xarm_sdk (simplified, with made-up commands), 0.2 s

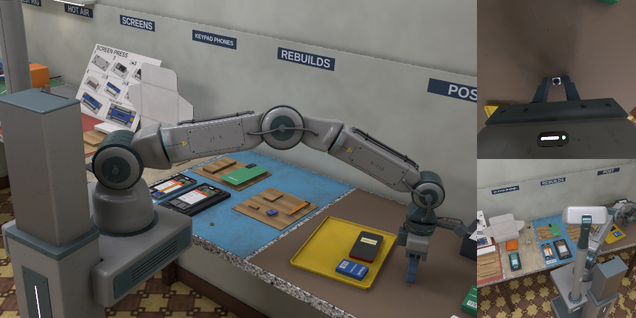R 370 -628 14, -1 -1 -100, -97 -23 1, 30. Base. Camera -773 -832 771, 78 48 -40, 54 -84 3
arm.set_servo_cartesian([369.5, -628.3, 13.9, 179.5, -0.2, -76.6])
arm.set_gripper_position(233)
base.move(0.0, 0.0, 0.0)

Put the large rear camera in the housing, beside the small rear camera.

arm.set_servo_cartesian([369.6, -628.5, 14.5, 179.5, -0.2, -76.6])
arm.set_gripper_position(87)
